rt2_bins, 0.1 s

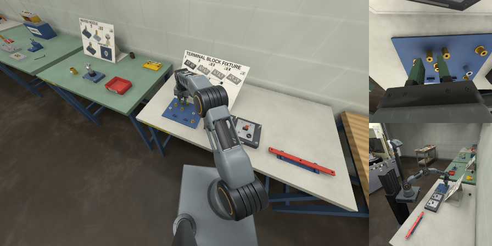R 609 250 60, 1 0 -100, -19 -98 0, 30. Base. Camera 10 174 671, 55 6 -83, 10 -99 0

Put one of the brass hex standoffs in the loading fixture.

0 129 128 122 128 128 128 173 128 128 128
